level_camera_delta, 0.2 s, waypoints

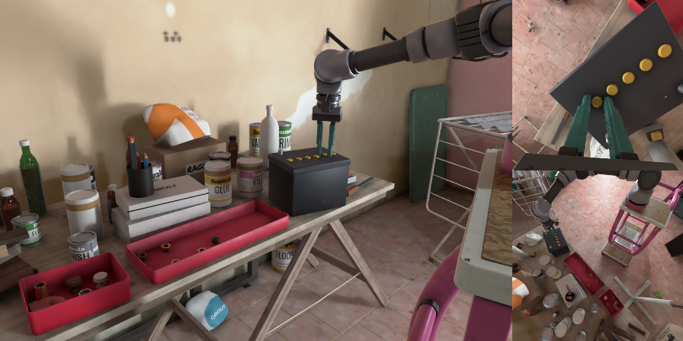R 208 337 1117, 0 100 0, -94 0 33, 21. Camera 502, 0 34 94, 100 0 0

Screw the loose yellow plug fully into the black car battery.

R500500500500500500496
